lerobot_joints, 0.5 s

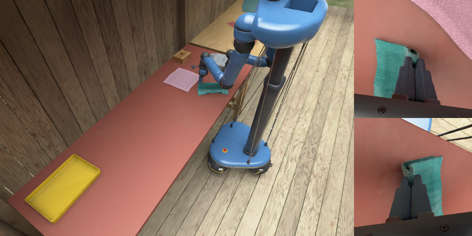R joints -16 -25 125 24 -102 -11, 240 -78 871, -15 36 -92, -50 77 39, 6. L joints -34 10 93 -15 -110 -118, 431 44 870, 2 28 -96, 53 -82 -22, 6. Torso joints 737. Base. Camera -254 1407 2055, 39 -57 -73, -84 -54 -3
{"right_j1.pos": -16.0, "right_j2.pos": -24.5, "right_j3.pos": 124.8, "right_j4.pos": 23.7, "right_j5.pos": -102.2, "right_j6.pos": -11.5, "right_grip.pos": 6, "left_j1.pos": -34.1, "left_j2.pos": 10.1, "left_j3.pos": 92.8, "left_j4.pos": -15.0, "left_j5.pos": -110.4, "left_j6.pos": -118.2, "left_grip.pos": 6, "t1.pos": 736.7, "forward.pos": 0.0, "left.pos": 0.0, "turn_left.pos": 0.0}

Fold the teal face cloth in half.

{"right_j1.pos": -1.5, "right_j2.pos": -18.8, "right_j3.pos": 112.5, "right_j4.pos": 27.5, "right_j5.pos": -107.1, "right_j6.pos": -25.6, "right_grip.pos": 8, "left_j1.pos": -35.8, "left_j2.pos": 25.3, "left_j3.pos": 62.1, "left_j4.pos": -13.9, "left_j5.pos": -108.5, "left_j6.pos": -114.2, "left_grip.pos": 8, "t1.pos": 736.7, "forward.pos": -0.2, "left.pos": -0.2, "turn_left.pos": 0.0}
